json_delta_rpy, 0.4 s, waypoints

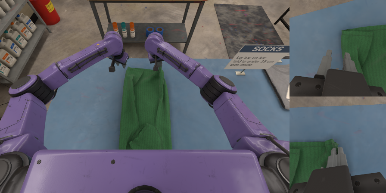R 646 -93 931, 24 -23 -94, 6 -96 26, 3. L 618 136 960, 29 1 -96, -38 -92 -13, 30. Base. Head 0 63. Camera 114 -1 1535, 45 0 -89, 0 -100 0

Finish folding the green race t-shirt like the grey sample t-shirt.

{"right": {"position": {"x": -0.9, "y": 40.4, "z": -45.6}, "rotation": {"roll": 2.5, "pitch": -0.2, "yaw": 0.5}, "grip": 0.00}, "left": {"position": {"x": -0.3, "y": 0.6, "z": -0.2}}, "base": {"forward": 0.1, "left": 0.0, "turn_left": 0.0}}
